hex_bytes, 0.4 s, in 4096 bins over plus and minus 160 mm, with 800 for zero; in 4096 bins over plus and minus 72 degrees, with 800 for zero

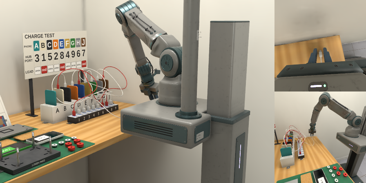R 100 452 1946, 31 88 36, 77 -1 -64, 21. Base. Camera 503, 0 20 98, 100 0 0

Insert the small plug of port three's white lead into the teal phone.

6C07FD86280D9AC7FCCE7800800800
